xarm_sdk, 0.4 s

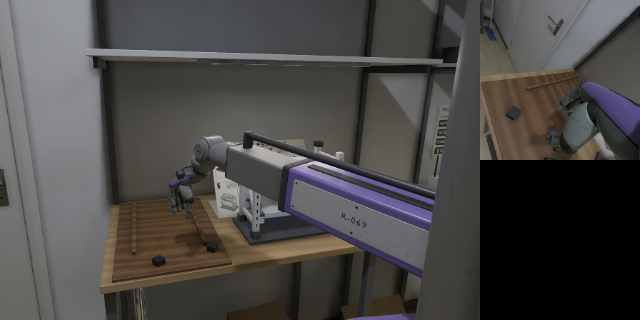R 627 463 152, 0 0 -100, 77 63 0, 40, tips 15 20 122, 21 75 123, 4 75 123, -13 76 120, -28 77 107. Base. Camera -302 411 544, 96 -12 -25, -12 -99 1
arm.set_servo_cartesian([626.6, 462.6, 151.9, -179.9, -0.2, 129.2])
arm.set_gripper_position(365)
arm.move_thumb(14.8, 19.9, 121.8)
arm.move_index(20.9, 75.0, 122.7)
arm.move_middle(4.1, 74.8, 123.0)
arm.move_ring(-12.7, 75.8, 119.6)
arm.move_little(-27.7, 77.4, 107.3)
base.move(0.0, 0.0, 0.0)

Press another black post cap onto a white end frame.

arm.set_servo_cartesian([587.8, 526.4, 90.6, -179.9, -0.2, 129.7])
arm.set_gripper_position(369)
arm.move_thumb(14.9, 19.8, 121.8)
arm.move_middle(4.1, 75.5, 122.2)
arm.move_ring(-12.7, 76.0, 119.6)
arm.move_little(-27.7, 77.6, 107.5)
base.move(-0.2, 0.2, 0.0)
